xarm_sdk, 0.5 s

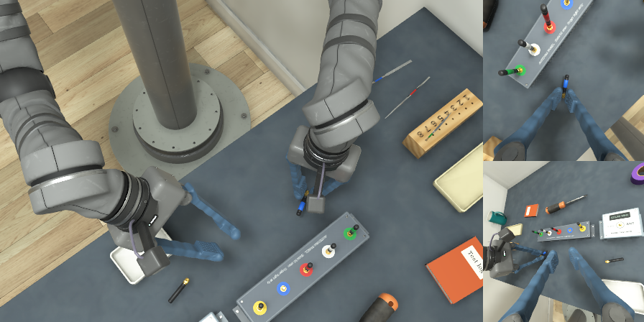R 662 -127 157, 40 50 -76, 31 -86 -40, 24. L 635 55 40, 7 -10 -99, -79 -61 0, 7. Camera 801 -167 821, -33 18 -93, 48 88 0
right.set_servo_cartesian([661.8, -126.9, 157.1, -152.3, -30.4, 5.2])
right.set_gripper_position(162)
left.set_servo_cartesian([635.2, 54.6, 40.2, 179.9, -6.9, -52.0])
left.set_gripper_position(45)

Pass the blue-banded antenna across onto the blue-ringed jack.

right.set_servo_cartesian([622.4, -82.4, 191.7, -152.3, -30.4, 5.2])
left.set_servo_cartesian([628.3, 27.2, 96.7, 179.4, -39.5, -72.9])
